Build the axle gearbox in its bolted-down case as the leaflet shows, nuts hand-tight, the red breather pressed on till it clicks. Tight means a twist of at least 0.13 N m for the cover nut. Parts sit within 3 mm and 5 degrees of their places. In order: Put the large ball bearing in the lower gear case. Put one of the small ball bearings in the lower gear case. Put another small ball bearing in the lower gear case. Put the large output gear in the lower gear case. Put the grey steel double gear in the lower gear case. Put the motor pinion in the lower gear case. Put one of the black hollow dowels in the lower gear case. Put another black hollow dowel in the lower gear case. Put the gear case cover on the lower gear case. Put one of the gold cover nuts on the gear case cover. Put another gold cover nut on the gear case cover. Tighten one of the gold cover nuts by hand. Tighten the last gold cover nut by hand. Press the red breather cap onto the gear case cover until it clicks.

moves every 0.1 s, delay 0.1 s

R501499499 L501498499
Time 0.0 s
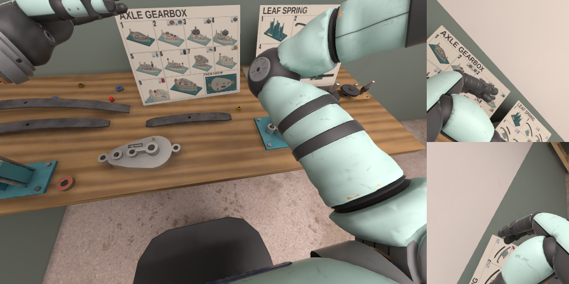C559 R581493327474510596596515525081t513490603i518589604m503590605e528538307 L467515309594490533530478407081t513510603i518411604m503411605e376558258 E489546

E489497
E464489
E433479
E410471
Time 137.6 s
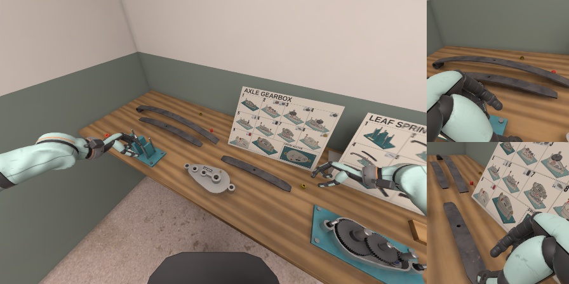C546 R584610312438578493491501600011t513523605i513556606m505536562e624583220 L431598335563577510515500401025t513487604i513435606m505464562e363554248 E500541

R463474538502517501500e502495534
R465475536502516501500e498499537
R470478530502514501500
R476483523502512501500
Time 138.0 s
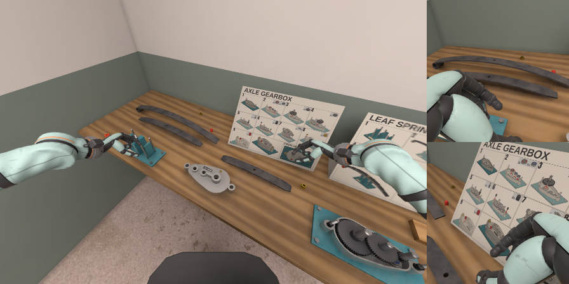C546 R570600329437577509514500599011t513523605i513556606m505536562e625581235 L431597335563577510515500401025t513487604i513435606m505464562e363554248 E500541

R486490512501507501500
hold
R500498499
hold
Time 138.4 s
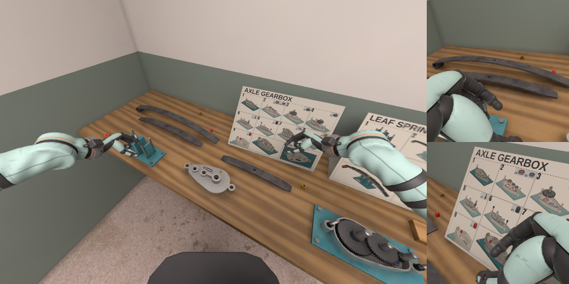C546 R567597332437577513520500598011t513523605i513556606m505536562e624581240 L431597335563577510515500401025t513487604i513435606m505464562e363554248 E500541

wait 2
Rt500499500i500502500m500500501
Rt499492501i500510501m500500507
Rt499481501i500521501m499511528
Rt500472499i503526499m498535540
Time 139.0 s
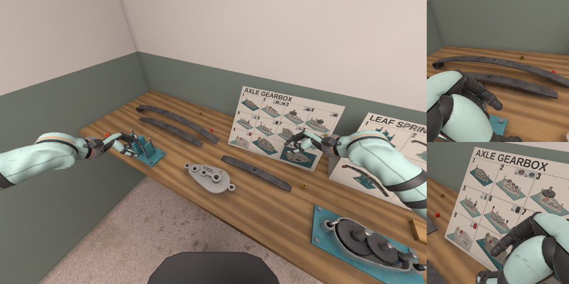C546 R567597332437577513520500598018t512518605i513562606m505536567e624581239 L431597335563577510515500401025t513487604i513435606m505464562e363554248 E500541

Rt501474498i502522498m498546534
Ri502513497m500538515
Ri503506499m500525502
hold
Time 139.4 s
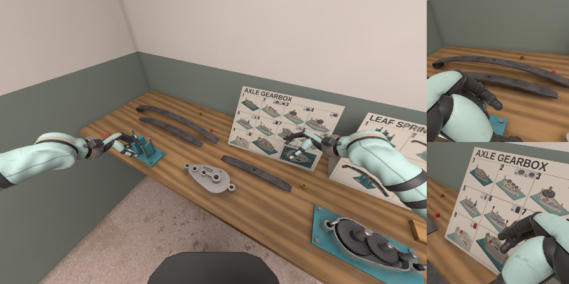C546 R567597332437577513520500598081t513491604i515588604m503581606e624581239 L431597335563577510515500401025t513487604i513435606m505464562e363554248 E500541

Rt500499500
hold
hold
R490502499500489497500t500504501i500496501m500495500
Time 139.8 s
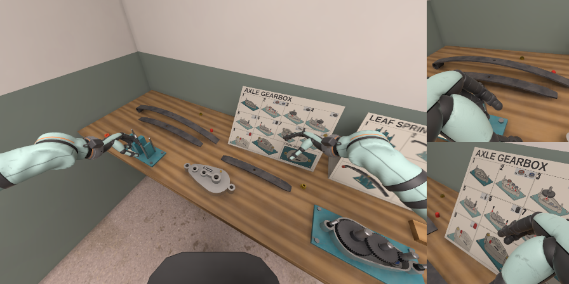C546 R567597332437577513520500598081t513489603i518589604m503589605e624581240 L431597335563577510515500401025t513487604i513435606m505464562e363554248 E500541

R480505499500478494500t500510501i500490501m500490500
R477505500500474494500t500513501i500486501m500488500
R476505499500474494500i500488500m500488500e489504527
R476505498502474494500t500508499i500489500m500488500
